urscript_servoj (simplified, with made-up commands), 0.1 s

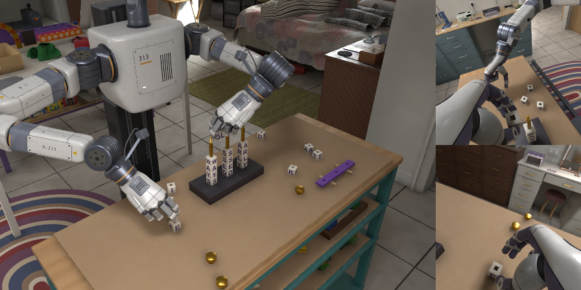R joints 80 75 -92 115 72 -38 52, 528 -264 885, -1 41 -91, 100 4 1, 36, tips 15 21 124, 24 72 125, 6 72 125, -10 40 66, -21 39 59. L joints 80 10 -57 70 106 -92 -19, 512 -60 1033, -41 -2 -91, -4 100 0, 19, tips 15 -29 124, 24 -62 126, 7 -63 125, -11 -43 56, -22 -42 51. Torso joints 629. Base. Camera 1189 -668 1564, -63 56 -53, 67 74 -1
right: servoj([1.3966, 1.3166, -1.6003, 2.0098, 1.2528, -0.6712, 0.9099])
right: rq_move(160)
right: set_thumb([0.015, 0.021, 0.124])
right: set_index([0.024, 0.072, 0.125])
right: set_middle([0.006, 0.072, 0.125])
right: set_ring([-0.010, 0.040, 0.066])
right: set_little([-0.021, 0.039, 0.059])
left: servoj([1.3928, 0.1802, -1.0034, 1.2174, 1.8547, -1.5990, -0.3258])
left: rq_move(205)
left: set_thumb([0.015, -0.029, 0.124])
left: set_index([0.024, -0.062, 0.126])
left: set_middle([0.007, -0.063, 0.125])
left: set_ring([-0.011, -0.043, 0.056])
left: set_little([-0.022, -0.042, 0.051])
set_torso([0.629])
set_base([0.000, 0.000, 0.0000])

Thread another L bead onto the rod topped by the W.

right: servoj([1.3849, 1.3363, -1.5968, 2.0247, 1.1858, -0.6772, 1.0003])
right: set_thumb([0.015, 0.020, 0.124])
right: set_index([0.024, 0.071, 0.125])
left: servoj([1.4040, 0.1443, -1.0012, 1.1780, 1.8680, -1.6220, -0.3580])
left: rq_move(245)
left: set_thumb([0.018, -0.050, 0.117])
left: set_index([0.022, -0.052, 0.122])
left: set_middle([0.006, -0.054, 0.121])
left: set_ring([-0.011, -0.044, 0.055])
set_base([0.000, 0.000, 0.0001])
